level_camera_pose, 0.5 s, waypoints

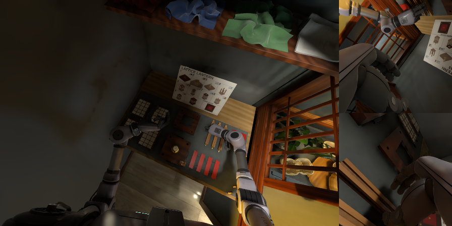R 320 891 199, 14 94 31, -92 0 40, 42, tips 15 18 124, 23 75 125, 5 75 125, -11 40 66, -27 38 59. L -38 547 221, 51 -11 85, -83 -31 45, 42, tips 15 -18 125, 23 -76 125, 5 -76 125, -11 -40 66, -27 -38 59. Base. Camera 949, 0 93 36, 100 0 0
R580723300514594531408500540042t500500500i500500500m500500500r500500500l500500500 L490637305551489585417469545042t500500500i500500500m500500500r500500500l500500500 B500500500

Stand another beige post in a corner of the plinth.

R581728302513594531408500540033t500505500i500496500m500496500r500500499l500501500 L490637305551489585417469546042
